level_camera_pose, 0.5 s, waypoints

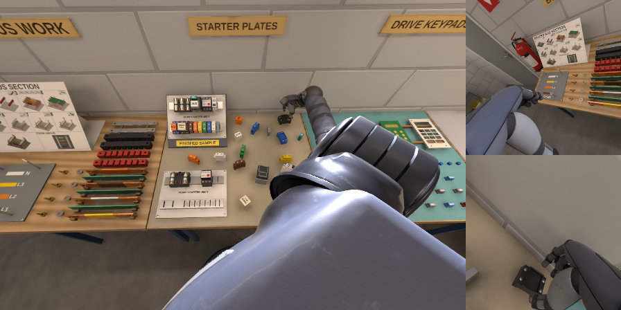R 267 671 670, 0 100 0, -19 0 98, 31, tips 14 15 124, 15 78 126, 6 43 74, -10 40 66, -21 39 60. L -567 297 1, 0 100 0, 70 0 -72, 96, tips 15 12 123, 21 -106 124, 4 -106 125, -13 -107 122, -28 -104 102. Base. Head -44 57. Camera 727, 0 84 54, 100 0 0
R567668418500600500481500598031t500500500i500500500m500500500r500500500l500500500 L358574250500600500570500428096t500500500i500500500m500500500r500500500l500500500 B500500500 E500500

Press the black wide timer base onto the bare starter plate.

R566672417500600500481500598027t500504500i500495500m500501499
